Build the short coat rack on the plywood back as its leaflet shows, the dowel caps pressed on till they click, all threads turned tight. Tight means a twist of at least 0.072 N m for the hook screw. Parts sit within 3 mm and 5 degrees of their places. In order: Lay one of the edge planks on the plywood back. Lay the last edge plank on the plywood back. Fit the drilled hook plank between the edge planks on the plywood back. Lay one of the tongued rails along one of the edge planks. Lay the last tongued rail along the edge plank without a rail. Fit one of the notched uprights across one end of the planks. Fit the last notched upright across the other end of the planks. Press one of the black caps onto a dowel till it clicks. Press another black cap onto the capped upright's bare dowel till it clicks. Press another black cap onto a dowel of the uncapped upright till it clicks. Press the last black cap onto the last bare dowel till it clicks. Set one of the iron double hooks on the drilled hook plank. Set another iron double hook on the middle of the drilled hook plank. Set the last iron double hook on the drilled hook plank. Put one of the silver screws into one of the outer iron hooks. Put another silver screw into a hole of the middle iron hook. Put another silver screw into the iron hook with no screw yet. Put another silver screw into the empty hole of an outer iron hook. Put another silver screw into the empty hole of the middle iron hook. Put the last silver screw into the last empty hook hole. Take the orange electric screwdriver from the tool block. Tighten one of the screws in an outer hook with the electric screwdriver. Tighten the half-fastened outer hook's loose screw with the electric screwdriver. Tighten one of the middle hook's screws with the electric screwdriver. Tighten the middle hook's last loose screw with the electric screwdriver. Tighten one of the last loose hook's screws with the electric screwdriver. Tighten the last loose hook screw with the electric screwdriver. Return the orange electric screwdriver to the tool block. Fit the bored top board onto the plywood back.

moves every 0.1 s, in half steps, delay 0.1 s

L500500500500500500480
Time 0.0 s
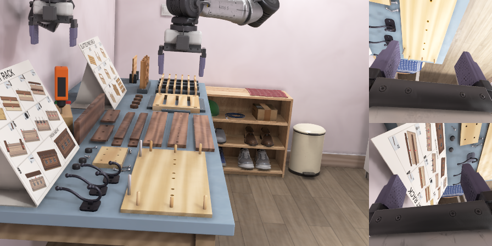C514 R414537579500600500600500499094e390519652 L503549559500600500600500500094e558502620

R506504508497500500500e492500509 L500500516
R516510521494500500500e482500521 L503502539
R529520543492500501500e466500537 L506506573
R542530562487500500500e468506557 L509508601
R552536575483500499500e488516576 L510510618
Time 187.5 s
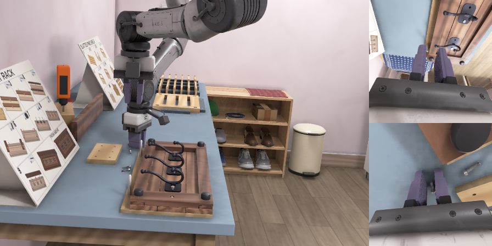C514 R471616608500600500463500407017e502519663 L475565537500600500600500499018e524501475

R500500500500498500483 L500500500500500500503
hold
hold
hold
hold
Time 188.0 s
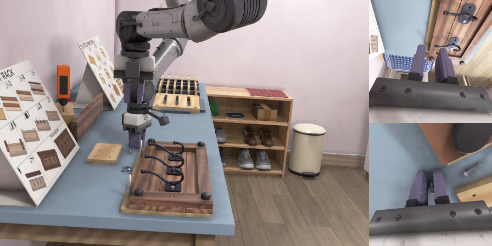C514 R471616608500600500464500407009e502519663 L475565537500600500600500499021e524501475

hold
R500496500
R500480500
R501462498499498502500
R502444486497490513500
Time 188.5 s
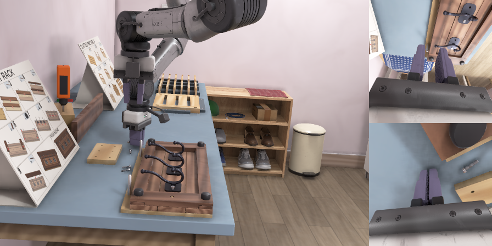C514 R471613608500600500464500407002e503519664 L475565537500600500600500499021e524501475

R501436467495478525500
R501450452494468535500
R501466443494460542500e517494496
R503472437493456546500e514498493
R503472437491456548500e513498490 L499500504
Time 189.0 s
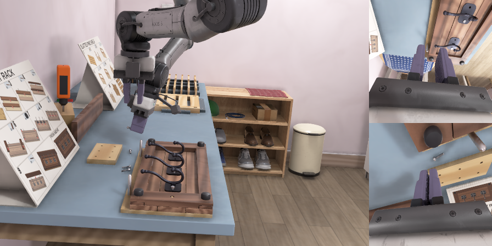C514 R472600596472596492492489401002e509515667 L475565537500600500600500499021e524501475

R504472436493458546500e510498488 L496504517506500492500
R506470437493458546500 L489506535514500483500
R503470437493456546500 L480510559522500474500
R506470437491456545500 L477514577528500466500e453560552
R506470440491458545500 L480522580528500466500e452556554
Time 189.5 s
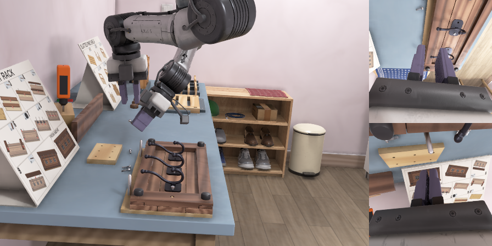C514 R473592579442575467538489408002e511515664 L472567547515598513599485499021e520507480

R506472443492462540500 L486530569524500471500
R508478457494470532500 L500534547515500482500
R503486471496480523500 L506532524
R503492484498490512500 L508520506501500498500
hold
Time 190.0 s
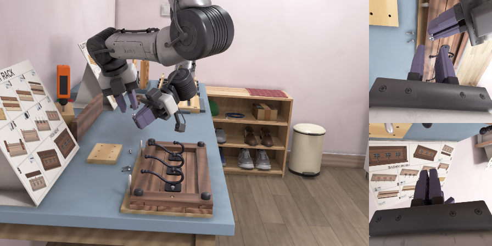C514 R475586567435553446564500423002e506518661 L471575560532591527595468495021e512517491

L500500500
hold
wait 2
L503510503
L508520506
L509522508502500501500
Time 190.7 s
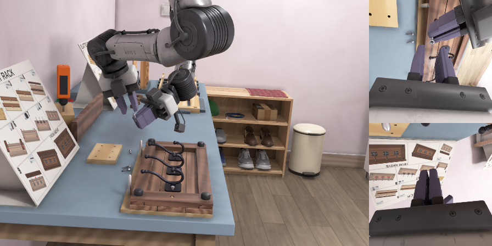C514 R475586567435553446564500423002e506519661 L471576561532591527594468495021e513517492

L509520505
L506516502
L505512504
L502508504
hold
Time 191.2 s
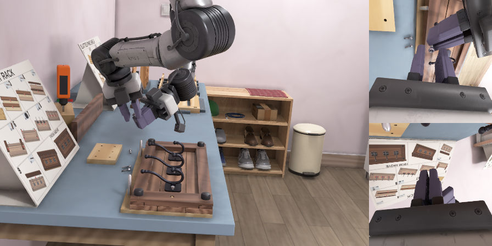C514 R475586567435553446564500423002e506519661 L473581562532591527595468495021e513517493

hold
hold
L500500500500500500479
hold
hold
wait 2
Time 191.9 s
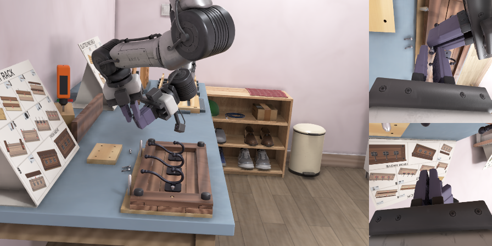C514 R475586567435553446564500423002e506519661 L473581562532591527595468495009e513517494

hold
hold
hold
R500500500500500500513
hold
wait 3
